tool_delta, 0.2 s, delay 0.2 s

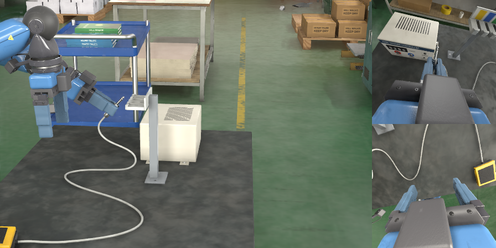R -290 433 1307, 7 100 -1, -15 0 -99, 94. L -191 472 1560, 84 54 -7, -8 0 -100, 12. Camera 614, 0 31 95, 100 0 0

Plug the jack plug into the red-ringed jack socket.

R500500500 L463466514500464500488
